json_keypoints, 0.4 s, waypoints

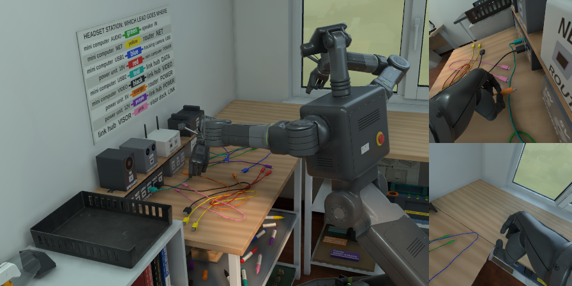R 398 -337 267, 35 21 -91, 52 -86 0, 6, tips 17 32 107, 18 62 108, 7 43 74, -10 40 66, -21 39 60. L 600 185 17, 21 15 -97, 59 -81 0, 0, tips 16 -40 105, 19 -54 107, 6 -45 63, -10 -41 57, -22 -41 51. Base. Camera -742 1426 907, 64 -66 -38, -73 -68 -6
{"right": {"points": [356.3, -362.5, 377.1, 391.1, -325.9, 267.4, 404.6, -348.2, 267.4], "thumb": [17.4, 31.7, 106.6], "index": [17.8, 62.5, 107.6], "middle": [6.5, 43.1, 73.9], "ring": [-9.8, 39.8, 66.2], "little": [-21.4, 38.8, 59.7]}, "left": {"points": [575.2, 167.1, 133.2, 606.2, 177.1, 17.2, 594.4, 193.3, 17.2], "thumb": [16.3, -40.4, 104.7], "index": [19.1, -53.8, 106.6], "middle": [6.4, -44.6, 63.5], "ring": [-10.2, -41.2, 56.7], "little": [-21.7, -41.2, 51.4]}, "base": [0.0, 0.0, 0.000]}

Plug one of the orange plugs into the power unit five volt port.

{"right": {"points": [356.2, -362.4, 377.1, 391.0, -325.7, 267.4, 404.6, -348.4, 267.4], "thumb": [17.7, 30.8, 106.4], "index": [17.8, 62.3, 107.6], "middle": [6.5, 43.2, 74.1], "little": [-21.3, 39.0, 59.5]}, "left": {"points": [576.8, 149.7, 147.1, 621.2, 144.8, 35.3, 612.1, 162.5, 32.7], "thumb": [22.3, -66.7, 83.6], "index": [25.3, -28.4, 85.3], "middle": [6.4, -44.6, 63.6], "ring": [-10.4, -41.3, 56.8], "little": [-21.6, -42.0, 50.7]}, "base": [0.0, -0.2, 0.000]}
